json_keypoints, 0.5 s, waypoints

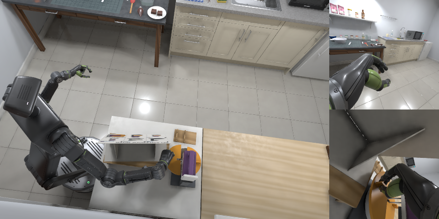R 445 -618 943, 39 -25 -89, 74 65 14, 3, tips 15 36 124, 24 53 125, 6 55 125, -10 43 56, -22 42 51. L 454 240 983, 57 -52 -63, -80 -53 -29, 26, tips 15 -26 124, 24 -67 125, 7 -67 126, -10 -40 66, -21 -39 60. Base. Camera 105 -762 2295, 37 27 -89, 70 -71 8
{"right": {"points": [398.3, -588.3, 1050.1, 436.0, -625.3, 941.8, 453.0, -610.4, 945.0], "thumb": [15.1, 36.1, 123.7], "index": [24.0, 53.3, 125.4], "middle": [6.3, 54.6, 124.9], "ring": [-10.2, 42.8, 55.9], "little": [-22.1, 42.2, 50.8]}, "left": {"points": [384.6, 302.1, 1059.1, 435.1, 227.8, 976.2, 472.1, 252.2, 989.8], "thumb": [14.8, -25.9, 124.5], "index": [23.8, -67.3, 125.5], "middle": [6.6, -67.2, 125.5], "ring": [-10.0, -40.4, 65.8], "little": [-21.5, -39.0, 59.6]}, "base": [0.0, 0.0, 0.000]}

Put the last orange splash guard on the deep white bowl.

{"right": {"points": [415.5, -609.1, 1047.0, 452.2, -642.2, 937.2, 467.5, -629.7, 940.4], "thumb": [16.2, 54.1, 116.8], "index": [21.8, 44.6, 122.0], "middle": [5.3, 46.3, 120.6], "ring": [-10.6, 42.3, 55.7], "little": [-21.7, 42.2, 50.6]}, "left": {"points": [384.7, 302.2, 1059.0, 435.1, 227.8, 976.1, 472.2, 252.4, 989.8], "thumb": [14.8, -26.1, 124.5], "index": [23.5, -67.7, 125.6], "middle": [6.6, -67.1, 125.6], "ring": [-10.1, -40.2, 65.5], "little": [-20.9, -39.1, 59.0]}, "base": [0.0, 0.1, 0.000]}
